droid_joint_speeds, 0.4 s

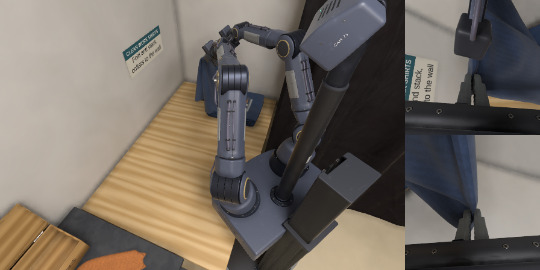R joints -21 37 -33 65 -3 25 -109, 742 -284 431, 82 -11 -57, 57 30 77, 5. L joints -53 51 -25 62 -35 32 -21, 661 -129 431, 82 -16 -55, -57 -30 -77, 4. Torso joints 580. Base. Camera -203 453 980, 58 -35 -74, -56 -83 -5

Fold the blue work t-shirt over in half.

[-0.69, -0.06, -0.53, 0.36, -0.26, 0.08, 0.57, 0.99, 0.03, -0.47, 0.03, 0.56, 0.10, -0.19, -0.31, 1.00, 0.001, 0.000, 0.000, 0.000]
